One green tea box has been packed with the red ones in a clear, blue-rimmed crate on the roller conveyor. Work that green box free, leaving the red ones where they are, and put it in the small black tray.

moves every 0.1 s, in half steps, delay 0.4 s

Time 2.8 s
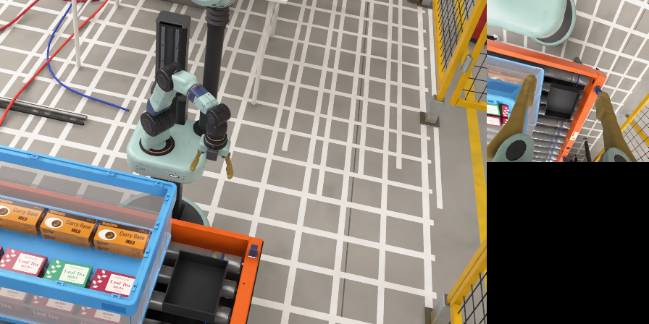C546 R512847578500600500598500480100e477787615

hold
R491498494
R475496487500502500500
R459494475498510498500
R446492466495522497500
R437490459491530498500
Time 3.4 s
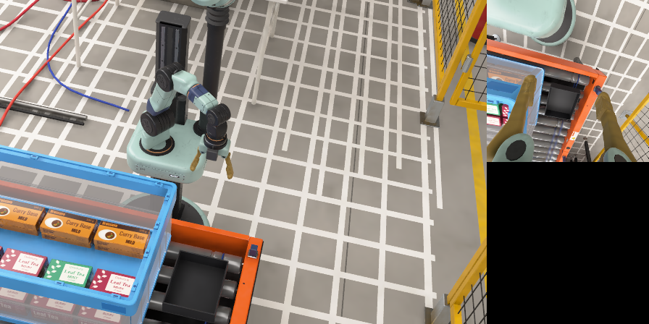C546 R512847578500600500598500481100e477787615

R432490456491534498500
R430490453489536498500
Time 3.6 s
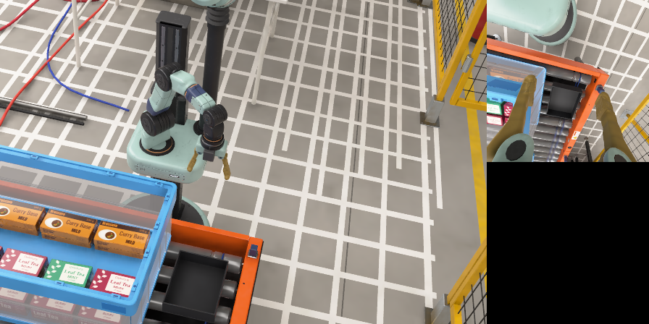C546 R509846576500600500598500479100e476787615

R428492453489538498500
R428492453489538498500
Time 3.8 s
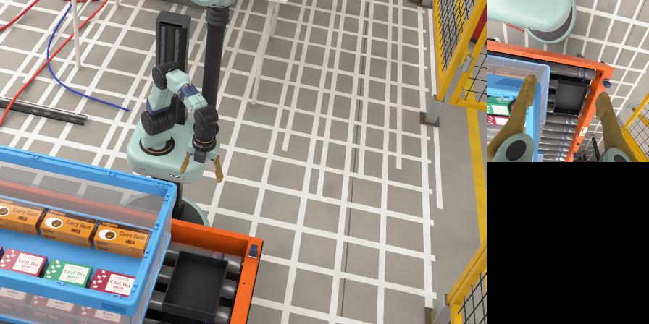C546 R503845572502600498595498470100e474786615

R428494453490538500500
R428498453488536500500
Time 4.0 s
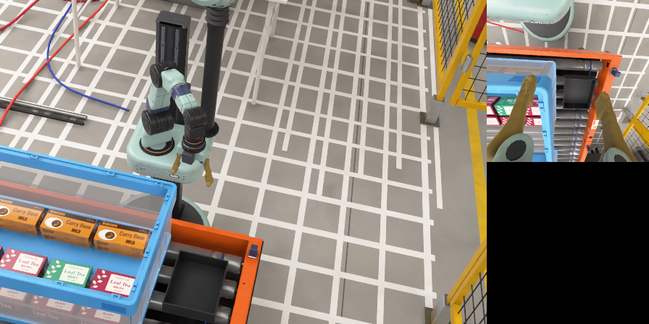C546 R496844567503600495591495459100e472786616

R428500453488536502500
R428508455490538502500
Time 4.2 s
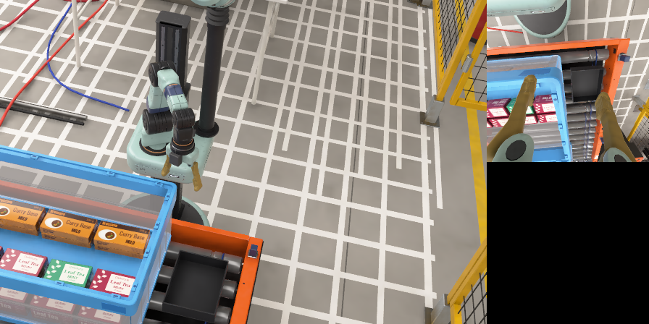C546 R488843562503600491584493447100e470786616

R430518455490538502500
R430526457489538504500
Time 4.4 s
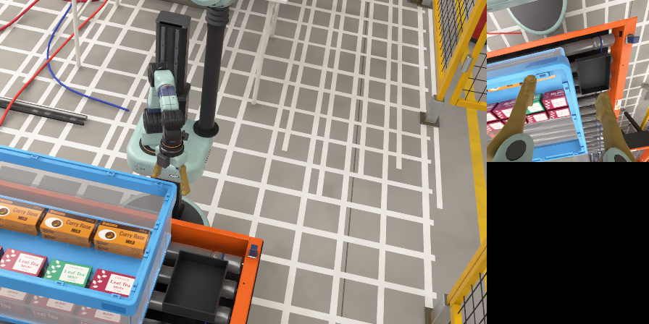C546 R480843558502599487576490436100e469786615

R433532458489536504500
R435538460489536504500
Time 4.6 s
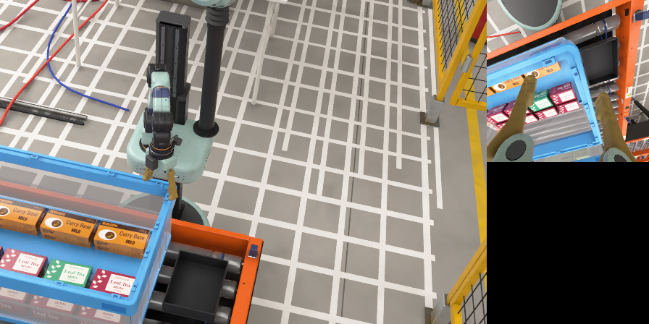C546 R473843553500599484567488427100e468786614

R437542459489538504500
R439544461489538506500
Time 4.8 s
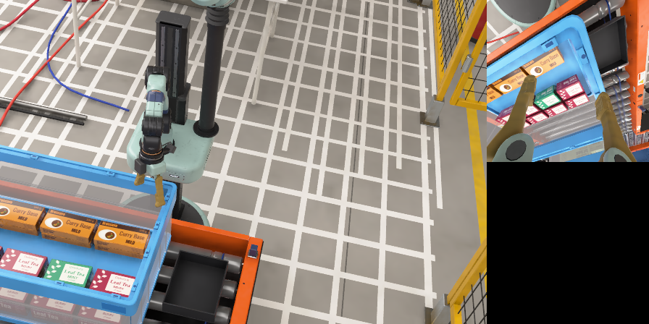C546 R466845548498598481557485419100e467787611

R440546463491536506500
R442546462491536506500
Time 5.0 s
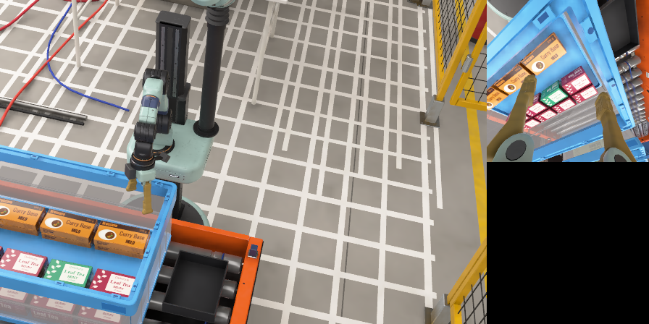C546 R459849544494597478546483413100e466787609

R442548462491538506500
R444550464491538508500
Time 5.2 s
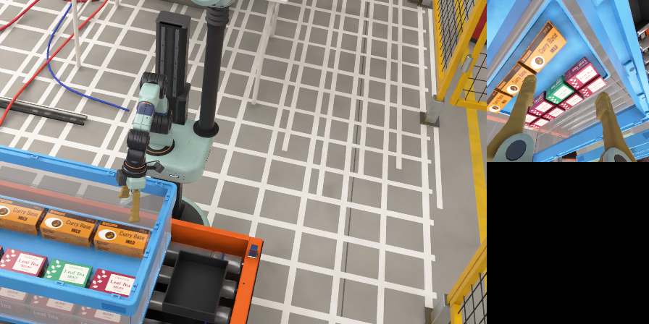C546 R452853540490596475534480408100e465789605

R444550466491536508500
R444550466491536508500
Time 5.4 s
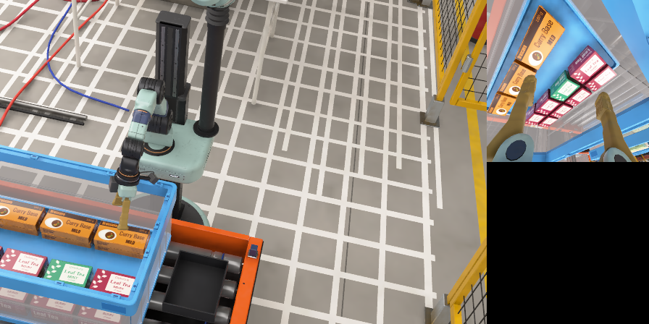C546 R446858536485596475522478405100e463790601

R442550464491538508500
R442550464492536510500
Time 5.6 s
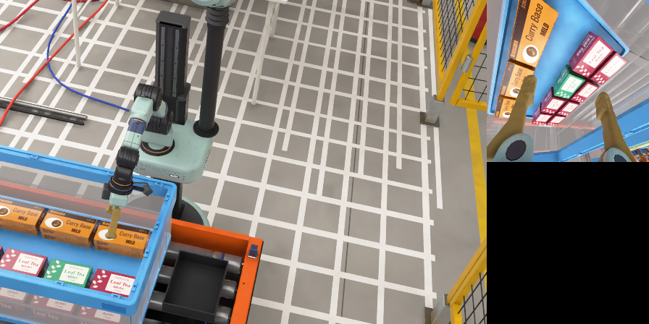C546 R440864532480595475509476403100e462793597

R444552464492534510500
R444552464493526507500
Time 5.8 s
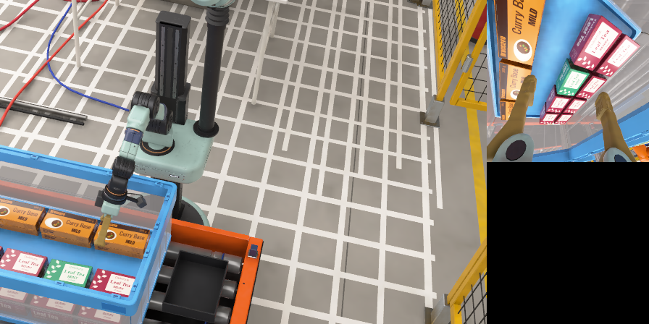C546 R436868530475594475500474403100e460796592

R444552466
R453542470
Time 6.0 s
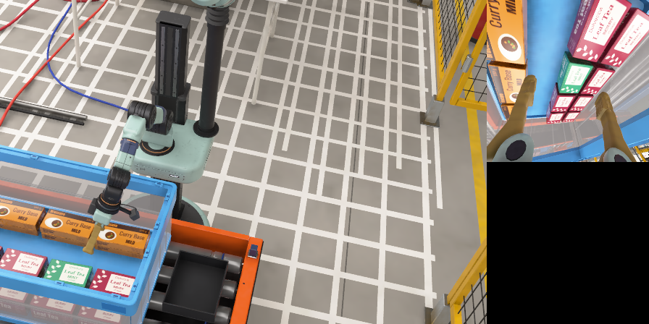C546 R430873526470592477488472405100e458801587

R469530477
R483516487
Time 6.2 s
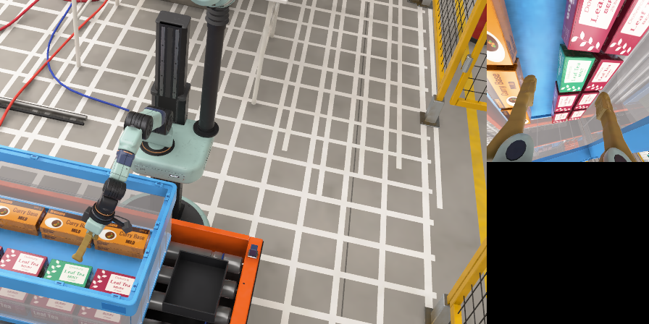C546 R422880522463590479475469408100e456807582

R493506493
R497502496500500500500
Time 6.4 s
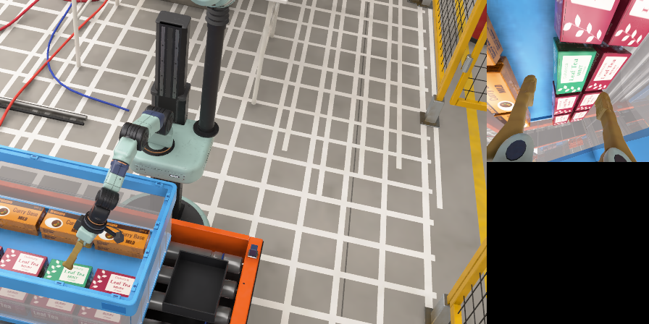C546 R416885519462590480472468409100e454815578

hold
R500500500
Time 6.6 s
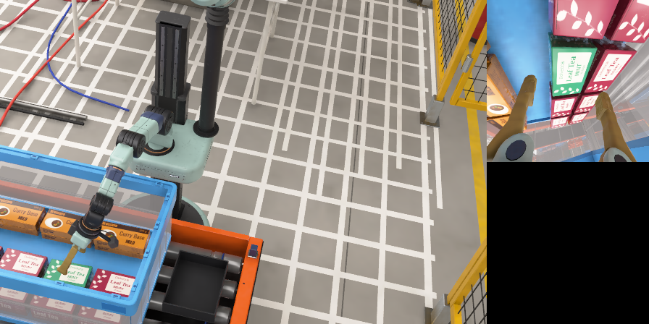C546 R414888517462590480473468409100e452820576

hold
hold
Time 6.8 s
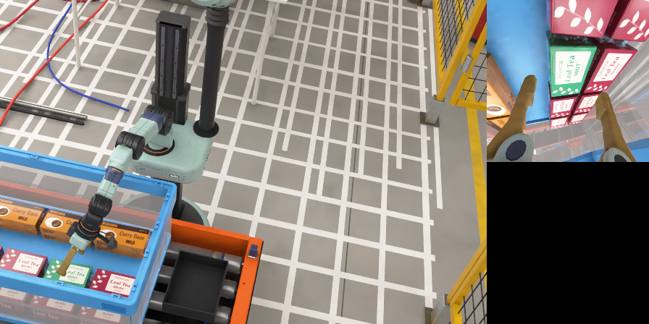C546 R413888516461590479473467409100e451822575

R500510498
R499522496
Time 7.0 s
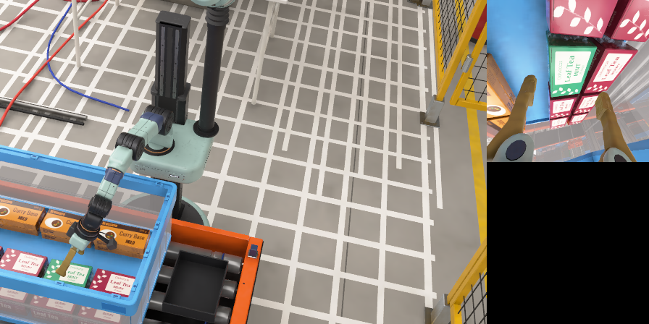C546 R413888516462590480473468409100e451822575

R497534496
R497538494
